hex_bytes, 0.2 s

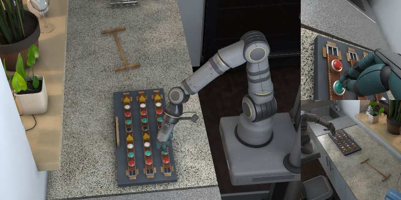R 14 1426 1120, 0 100 0, -60 0 -80, 0, tips 13 40 103, 20 43 105, 4 40 104. Base. Camera 1481, -2 72 69, 100 3 0

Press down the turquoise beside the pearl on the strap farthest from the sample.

8E39068428037FD795FFF800800800800800800800800800800800800
